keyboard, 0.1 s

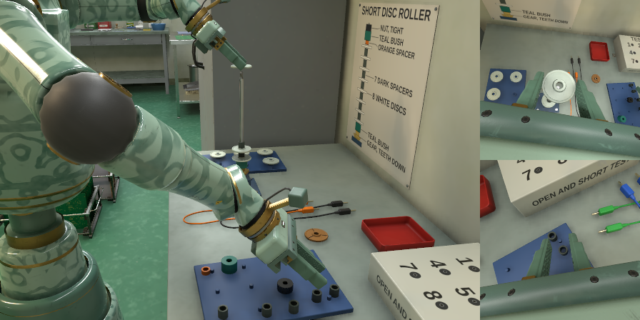R 129 435 578, 72 69 -8, -10 -1 -99, 28. L 1 154 1036, 72 69 -3, -3 -1 -100, 50. Base. Camera 501, 0 37 93, 100 0 0

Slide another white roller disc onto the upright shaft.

R> f5 w1 L> d1 f3 x3
